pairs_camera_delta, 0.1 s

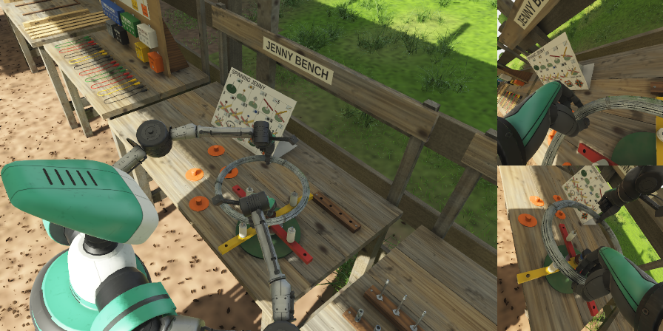R 18 169 1111, 0 74 67, 17 -66 73, 20, tips 15 30 124, 20 64 125, 3 65 125, -13 66 121, -28 67 109. L 73 -28 1324, 0 72 69, -19 68 -71, 12, tips 15 -26 124, 16 -60 125, 7 -45 63, -10 -43 55, -22 -42 50. Base. Camera 1081, 0 -74 -67

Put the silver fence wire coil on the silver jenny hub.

R: position x=+15 y=+15 z=-21 rotation rx=+0.0 ry=+1.1 rz=+1.0 grip=-15 thumb thumb_x=+3 thumb_y=+21 thumb_z=-7 index index_x=+0 index_y=-14 index_z=-5 middle middle_x=+1 middle_y=-7 middle_z=-2 ring ring_x=+0 ring_y=-3 ring_z=+0 little little_x=+0 little_y=+0 little_z=+0 | L: position x=+22 y=+16 z=-21 rotation rx=+0.1 ry=+0.9 rz=+0.3 grip=-12 thumb thumb_x=+3 thumb_y=-26 thumb_z=-8 index index_x=+3 index_y=+21 index_z=-9 middle middle_x=+0 middle_y=+0 middle_z=+0 ring ring_x=+0 ring_y=+0 ring_z=+0 little little_x=+0 little_y=+0 little_z=+0 | base forward=+0 left=+0 turn_left=+0.0
